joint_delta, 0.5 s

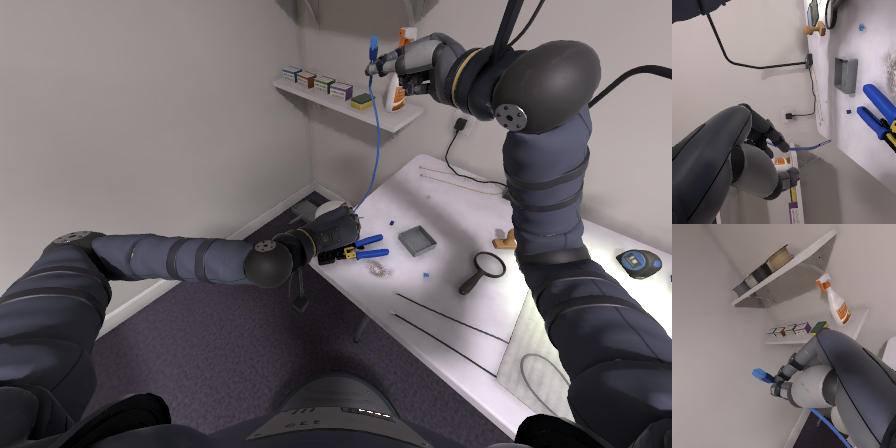R joints 63 25 -27 127 35 -83 107, 538 -43 1216, 41 87 -28, 91 -39 11, 0, tips 15 40 126, 18 52 126, 6 45 63, -10 44 56, -22 42 50. L joints 64 41 -87 136 -3 -57 14, 473 2 926, 86 -4 -50, -8 97 -22, 11, tips 15 -29 124, 15 -65 125, 6 -43 74, -10 -40 66, -21 -39 60. Torso joints 615. Base. Head 2 50. Camera 128 3 1323, 65 3 -76, 4 -100 0

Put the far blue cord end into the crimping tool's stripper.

R594437489449479391572500t503515495i501487495m500500500r500500500l500500500 L520331509450568261485499i500501500m500500500r500500500l500500500 B500500500
